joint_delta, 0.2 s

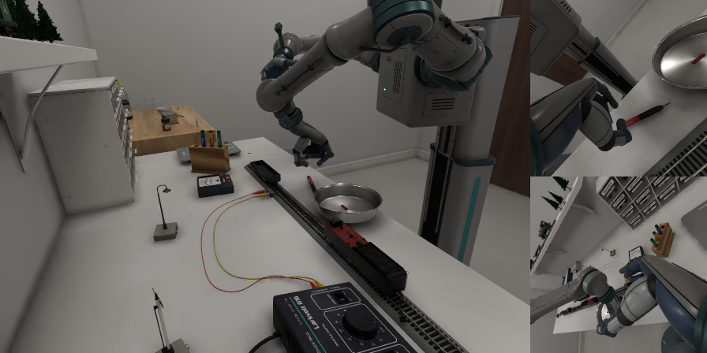R joints 115 66 72 123 122 37 -116, 455 3 282, -31 93 -20, 85 17 -50, 93, tips 15 -10 122, 21 103 119, 4 105 123, -13 105 119, -28 101 98. L joints 120 39 45 107 110 94 24, 390 144 52, 6 -2 -100, 98 16 6, 8, tips 18 -28 104, 18 -67 105, 6 -36 87, -8 -31 78, -18 -32 70. Torso joints 702. Camera 523 945 364, 0 -92 -38, -100 3 -5

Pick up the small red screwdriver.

L482450506468495535445501t500500500i500500500m500500500r500500499l501500500
